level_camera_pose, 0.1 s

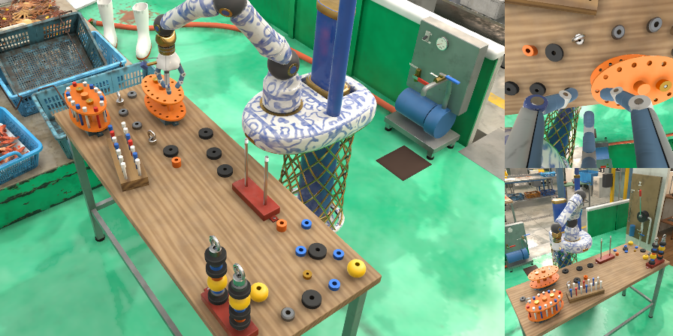R -299 1110 1693, -2 100 1, 3 -1 100, 39, tips 0 -28 147, 24 14 146, -23 14 147. Base. Camera 1326, 1 67 74, 100 -1 0
R425778673498600501503499600039t500500500i500500500m500500500 B500500500

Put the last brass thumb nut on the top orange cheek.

R431776662499600501486499599039t500501500
